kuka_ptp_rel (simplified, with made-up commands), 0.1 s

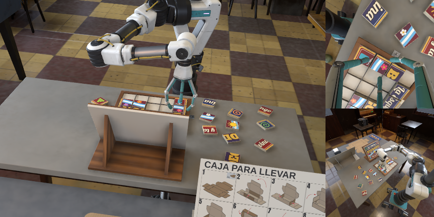R joints 73 54 -64 121 -97 103 -95, 415 -178 35, 0 0 -100, 92 -38 0, 72, tips 0 -43 200, 37 21 199, -37 21 199. Torso joints 283. Base. Camera 1759 -685 936, -80 26 -54, 27 96 6

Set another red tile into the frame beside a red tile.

PTP_REL {A1 1.93, A2 0.08, A3 -0.83, A4 -0.03, A5 1.34, A6 0.11, A7 0.39}
GRIP(72.3)
